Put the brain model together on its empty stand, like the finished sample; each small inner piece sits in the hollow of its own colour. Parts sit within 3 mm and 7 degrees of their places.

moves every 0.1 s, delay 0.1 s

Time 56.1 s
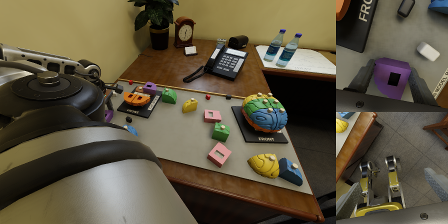C545 R576534236500600500560500420110e596492168 L431613356500600500483500401057e399520303 E554545

L502474503
L509464512500501500500
L518460524500502500500e505501512
L526467535500503500500e512507528
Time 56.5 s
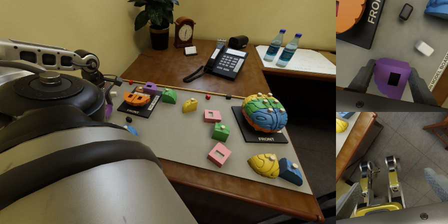C545 R576534236500600500560500420110e596492168 L433603358500600500483500402057e399518302 E554545

L531478543500504500500e519509539
L534488547500504500500e526514546
L535495548500504500500
L535502548501504500500
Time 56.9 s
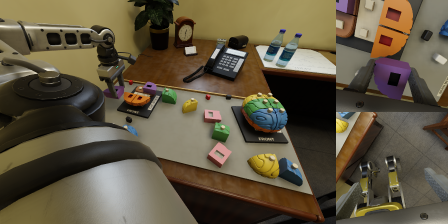C545 R576534236500600500560500420110e596492168 L445593376500600499477500403057e407523317 E554545

L533508545501503501500
L528513539501503501500
L522516531501503500500
L513515519
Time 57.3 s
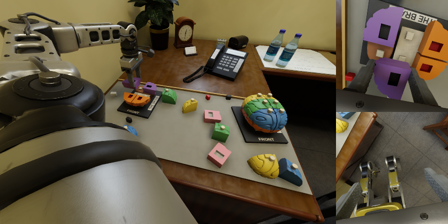C545 R576535236500600500560500420110e596492168 L459596396500600499472499404057e423529335 E554545

L506513509
L501508504
hold
hold
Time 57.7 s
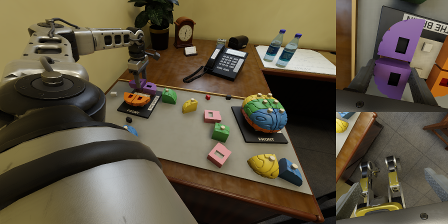C545 R576535236500600500560500420110e596492168 L463601402500600500471500404057e429532339 E554545

hold
L501500499
L503501499
L504502499500501500500
L504502499
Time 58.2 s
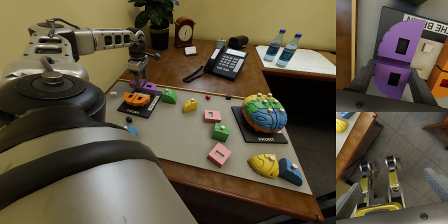C545 R576535236500600500560500420110e596492168 L463601401500600500471500404057e429532339 E554545

L502503499
L501505499
L500505500
L500504500
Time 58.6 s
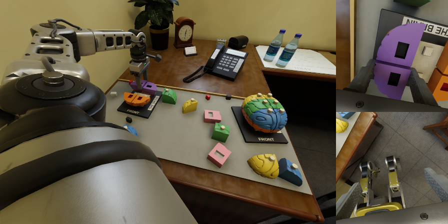C545 R576535236500600500560500420110e596492168 L465603401500600500470500405057e430532340 E554545

L500503500
hold
hold
L500501500500500500510
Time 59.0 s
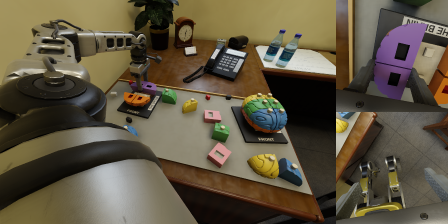C545 R576535236500600500560500420110e596492168 L465604401500600500470500405057e430532340 E554545

L500501500500500500509
hold
hold
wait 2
L500489500
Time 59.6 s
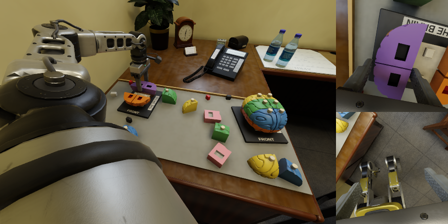C545 R576535236500600500560500420110e596492168 L465604401500600500470500405066e430532340 E554545

L504477498500502500500
L518473490500508500500
L533475482500515500500
L544480477500521500500
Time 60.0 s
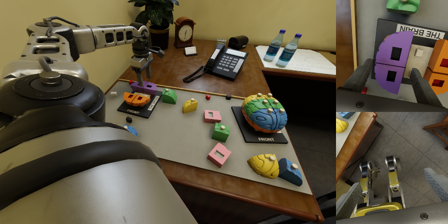C545 R576535236500600500560500420110e596492168 L470595398500600500462500407066e429531339 E554545

L549486474500524501475
L551491473499524500500
L552495472499525500500
L552497472500525500500
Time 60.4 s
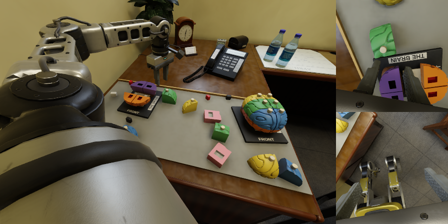C545 R576535236500600500560500420110e596492168 L492589387500600500432500427041e434532342 E554545

L552499472500525500500
L552500472499525500500e533503511
L552502472499525500500
L552504472500524500500
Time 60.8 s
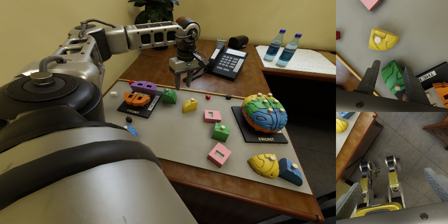C545 R576535236500600500560500420110e596492168 L515589375499600500409499458041e447534347 E554545

L552507472500524499500
L550510473500524499500
L547512475500523500500
L539515479500519500500
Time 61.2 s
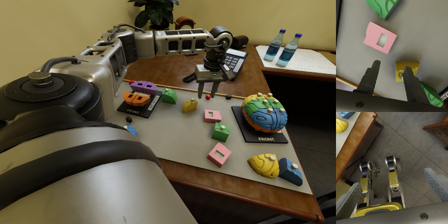C545 R576534236500600500560500420110e596492168 L538592364500600500400500494041e465537350 E554545

L530517484500514500500
L518516490500508499500
L509513495500504499500
L503508499
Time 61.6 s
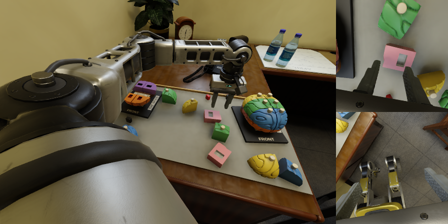C545 R576534236500600500560500420110e596492168 L549599358500600500401500512041e477541349 E554545

hold
hold
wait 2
L500501500
L500509500
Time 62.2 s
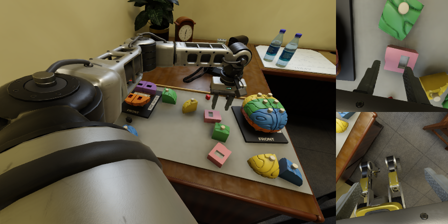C545 R576534236500600500560500420110e596492168 L550600358500600500401500513041e478542349 E554545

L499518500
L499522500
L500522500
L500518500
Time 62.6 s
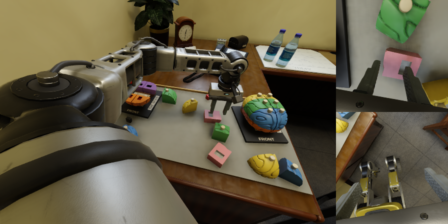C545 R576534236500600500560500420110e596492168 L550608358500600500401500513041e478544348 E554545

L500513500
L500507500
hold
hold
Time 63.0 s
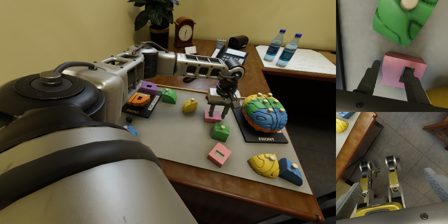C545 R576534236500600500560500420110e596492168 L550613358500600500401500513041e479546348 E554545

L500499500500500500460
hold
L500500500
hold
hold
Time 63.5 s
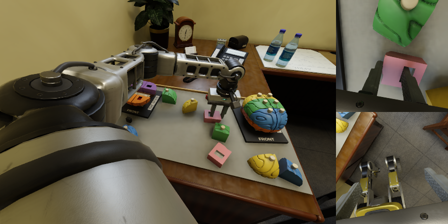C545 R576534236500600500560500420110e596492168 L550613358500600500401500513032e479546348 E554545

hold
L499487500
L496474502500497500500
L485465506500486500500
L473463510500476500500
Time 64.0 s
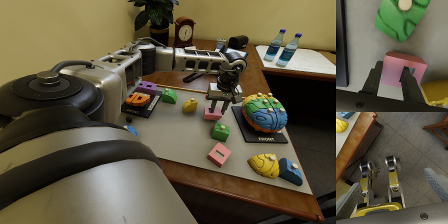C545 R576534236500600500560500420110e596492168 L548605358500600500400500508032e478544348 E554545

L465468512500471500500
L463476513499469500500e465486502
L463483514499468501500
L463486514500467501500
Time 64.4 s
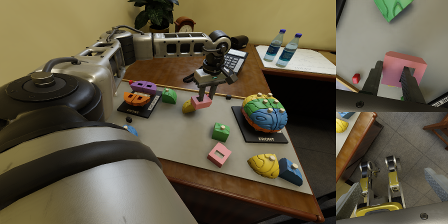C545 R576534236500600500560500420110e596492168 L533593363501600500407500464032e463538350 E554545

L463489513500467500500
L463490513500467500500
L462492514500468500500
L462493513500468500500
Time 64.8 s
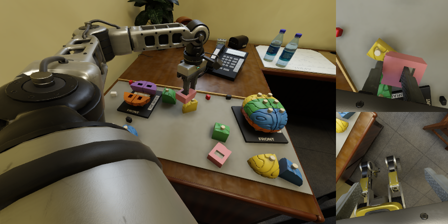C545 R576534236500600500560500420110e596492168 L516588369500600500436500423032e449535348 E554545

L463494513500467500500
L463495514500467501500
L462497514499468501500
L462498514500468500500
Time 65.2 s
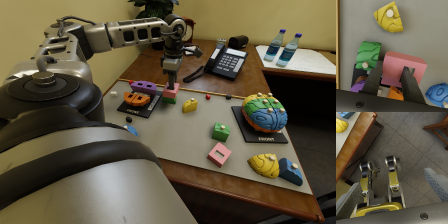C545 R576534236500600500560500420110e596492168 L499585375500600500481500402032e436532343 E554545

L463498514500468500500
L463499513500467500500
L463500513500467500500
L462501514500468500500
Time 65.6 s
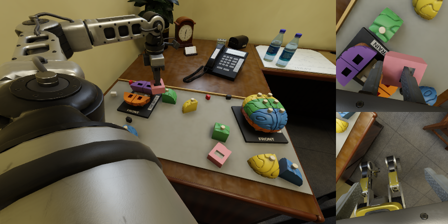C545 R576534236500600500560500420110e596492168 L482585380500600500531500405032e426530337 E554545

L462503514500468501500
L462504513500468501500
L463506513501468500500e487498490
L463509513501468500500e490500492
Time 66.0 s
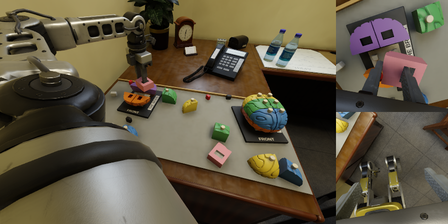C545 R576534236500600500560500420110e596492168 L466586386500600500572500431032e419527332 E554545

L467512513500471500500
L472515511500475500500
L481515507500484500500
L490512503500492500500
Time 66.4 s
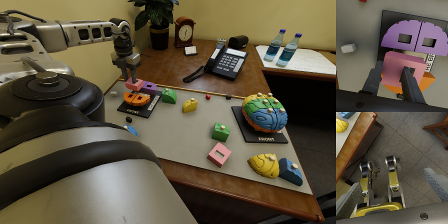C545 R576534236500600500560500420110e596492168 L452592391500600500594500466032e416527329 E554545

L496507501
hold
hold
hold
L501501499
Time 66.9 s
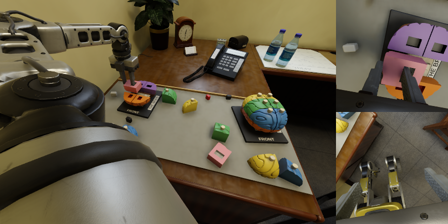C545 R576534236500600500560500420110e596492168 L450595391500600500595500470032e416527329 E554545

L501503499500499500500
L500505500
L500505500
L500505500
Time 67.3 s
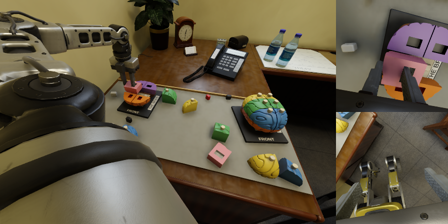C545 R576534236500600500560500420110e596492168 L451597391500600500596500471032e416527329 E554545

L500506500
L500506500
L501505500
L501505500
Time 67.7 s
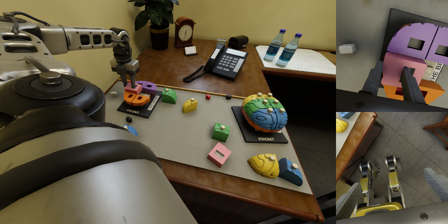C545 R576534236500600500560500420110e596492168 L450599391500600500596500471032e417527330 E554545

L500506500
L500506500
L500505500
L500505499
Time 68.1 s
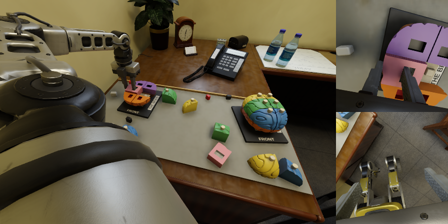C545 R576534236500600500560500420110e596492168 L451602391500600500596500471032e417527330 E554545

L500505500
L500504500
hold
hold
L500501500500500500510
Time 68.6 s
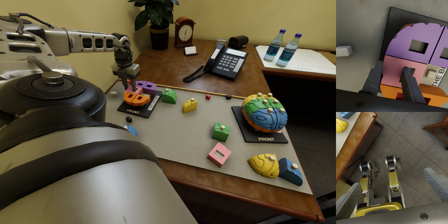C545 R576534236500600500560500420110e596492168 L451603391500600500596500471032e417527331 E554545

L500501500500500500509
hold
hold
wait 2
L501487499500501500500
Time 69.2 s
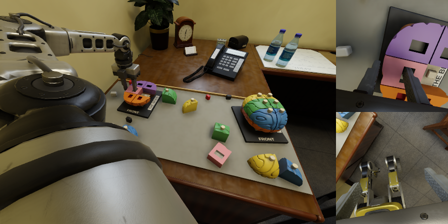C545 R576534236500600500560500420110e596492168 L451604391500600500596500471041e417527331 E554545

L506475495500504500500
L520472483500513500500
L535475472500521500500
L544480465500527500500e498503499
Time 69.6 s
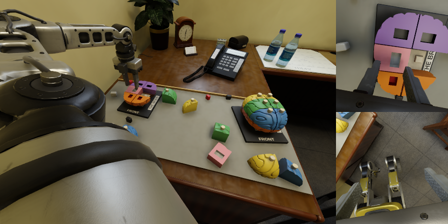C545 R576534236500600500560500420110e596492168 L457594386500600500591500458041e416526329 E554545

L548486461500530500500
L549491460499530500500
L549494459499531500500
L550496459499531500500
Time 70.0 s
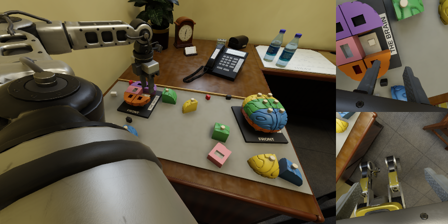C545 R576535236500600500560500420110e596492168 L478588369500600501564501423041e417527330 E554545

L550498459499531500500
L550500460499531500500
L549501460500530500500
L549502459500530500500
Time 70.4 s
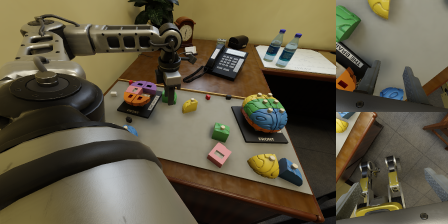C545 R576535236500600500560500420110e596492168 L500587352499600500521501402041e428530338 E554545

L550503459499531500500
L550505460499531499500e554509517
L549507460499530499500
L548510461500530500500
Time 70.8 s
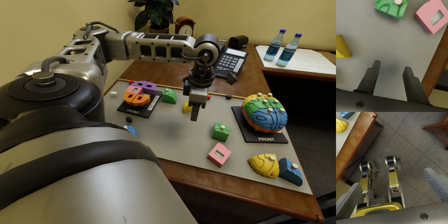C545 R576535236500600500560500420110e596492168 L523589334500600500474500404041e449535348 E554545

L545514462500529500500
L539516468500524499500
L530518475500518499500
L519518485499512500500
